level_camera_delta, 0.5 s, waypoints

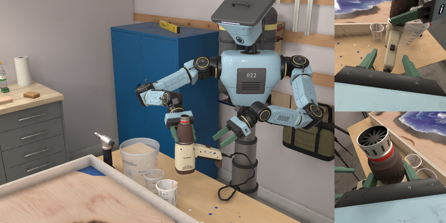R 57 648 1466, 23 54 -81, -96 0 -27, 62. L 198 678 1509, -83 51 -24, -27 2 96, 69. Camera 889, -1 34 94, 100 2 0

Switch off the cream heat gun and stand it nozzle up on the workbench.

R500498501500500499490 L493503500500500500463
